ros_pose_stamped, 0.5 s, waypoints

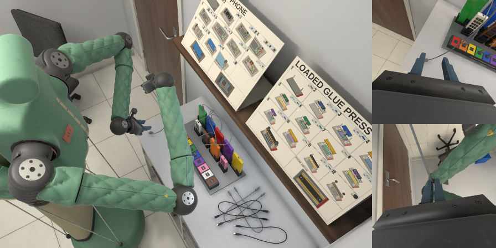R 443 319 432, -43 58 -69, -80 -60 0, 6. L 403 258 161, 56 43 -71, 61 -79 0, 42. Base. Camera 578 -699 1625, 2 54 -84, 100 -9 -3
right_pose: {position: {x: 0.4434, y: 0.3194, z: 0.4321}, orientation: {x: -0.822, y: 0.413, z: 0.349, w: 0.176}}
right_gripper: {position: 0.0058}
left_pose: {position: {x: 0.4025, y: 0.2584, z: 0.1605}, orientation: {x: -0.874, y: -0.298, z: -0.362, w: 0.125}}
left_gripper: {position: 0.0418}
base: {forward: 0.0000, left: 0.0000, turn_left: 0.000}

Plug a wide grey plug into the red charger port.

right_pose: {position: {x: 0.4310, y: 0.3393, z: 0.5547}, orientation: {x: -0.828, y: 0.409, z: 0.343, w: 0.172}}
right_gripper: {position: 0.0000}
left_pose: {position: {x: 0.4026, y: 0.2584, z: 0.1600}, orientation: {x: -0.875, y: -0.297, z: -0.362, w: 0.125}}
base: {forward: 0.0000, left: 0.0001, turn_left: 0.000}
